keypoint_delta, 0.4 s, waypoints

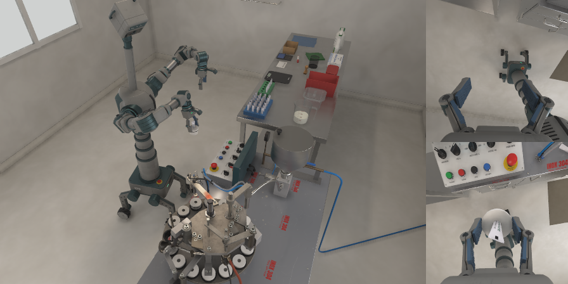R -131 1150 1453, 22 97 -14, -55 0 -84, 59. L -81 1088 1854, 0 100 0, -24 0 -97, 96. Base. Camera 1297, -1 66 75, 100 1 0

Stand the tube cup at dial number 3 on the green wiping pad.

R500499500494501493505501509 L500500501 B496632509
